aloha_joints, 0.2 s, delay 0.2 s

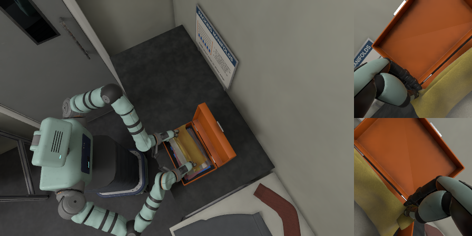R joints 60 42 -36 99 55 -70 53, 635 -102 138, 35 15 -93, 85 36 38, 0, tips 12 37 104, 18 46 106, 4 45 106. L joints 135 27 -127 105 -139 82 -68, 564 62 153, 35 14 -93, -85 -37 -38, 0, tips 8 -40 101, 17 -44 104, 3 -53 104. Torso joints 225. Base. Camera 627 -246 1319, -3 33 -94, 99 -10 -7
[2.362, 0.471, -2.216, 1.831, -2.430, 1.438, -1.184, 0.00, 0.008, -0.040, 0.101, 0.017, -0.044, 0.104, 0.003, -0.053, 0.104, 1.046, 0.730, -0.630, 1.727, 0.956, -1.228, 0.930, 0.00, 0.012, 0.037, 0.104, 0.018, 0.046, 0.106, 0.004, 0.045, 0.106, 0.225, 0.000, 0.000, 0.000]

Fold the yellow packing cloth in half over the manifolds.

[2.357, 0.456, -2.220, 1.826, -2.434, 1.445, -1.181, 0.00, 0.016, -0.058, 0.091, 0.017, -0.030, 0.096, 0.004, -0.046, 0.101, 1.030, 0.737, -0.627, 1.732, 0.946, -1.199, 0.912, 0.00, 0.014, 0.048, 0.099, 0.017, 0.036, 0.101, 0.004, 0.040, 0.103, 0.225, 0.000, 0.000, 0.000]
